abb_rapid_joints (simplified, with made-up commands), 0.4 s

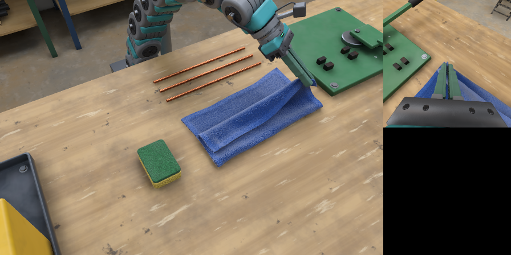R joints 4 6 -6 9 33 27 157, 656 210 988, 61 42 -67, 57 -82 1, 4. Torso joints 201. Camera 1016 -288 1514, -55 29 -78, 48 88 -2
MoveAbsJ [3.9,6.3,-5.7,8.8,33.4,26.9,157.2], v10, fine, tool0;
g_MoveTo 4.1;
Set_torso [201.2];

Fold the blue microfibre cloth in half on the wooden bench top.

MoveAbsJ [3.3,6.2,-6.4,8.4,33.2,29.9,157.5], v150, fine, tool0;
g_MoveTo 0.0;
